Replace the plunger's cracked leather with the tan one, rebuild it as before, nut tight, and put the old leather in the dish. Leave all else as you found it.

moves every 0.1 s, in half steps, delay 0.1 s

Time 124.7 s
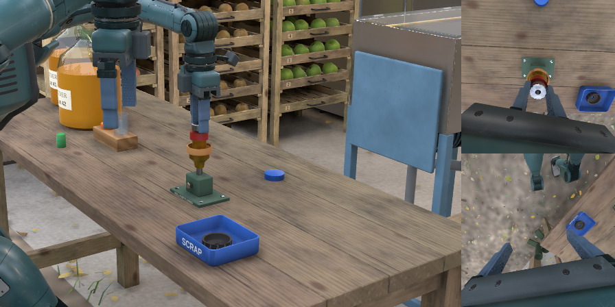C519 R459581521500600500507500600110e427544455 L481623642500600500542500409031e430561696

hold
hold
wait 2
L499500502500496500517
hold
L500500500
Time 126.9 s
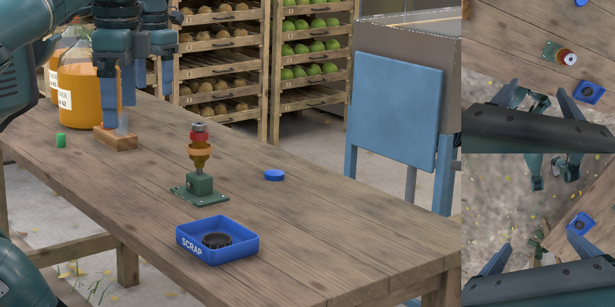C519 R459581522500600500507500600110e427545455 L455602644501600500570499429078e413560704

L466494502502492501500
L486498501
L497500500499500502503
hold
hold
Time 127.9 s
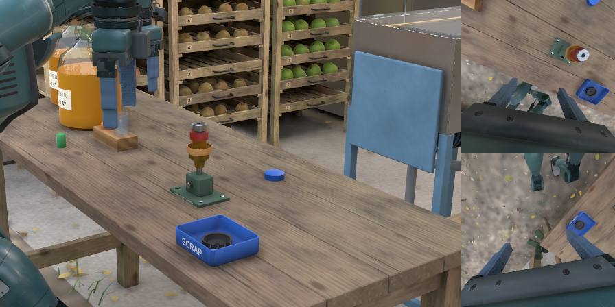C519 R459581521500600500507500600110e427545455 L449601645500600500574500432081e407562705

hold
hold
hold
hold
hold
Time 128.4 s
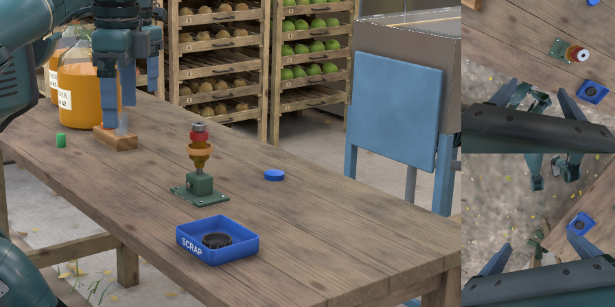C519 R459581521500600500507500600110e427545455 L449601645500600500574500432081e407562705

done
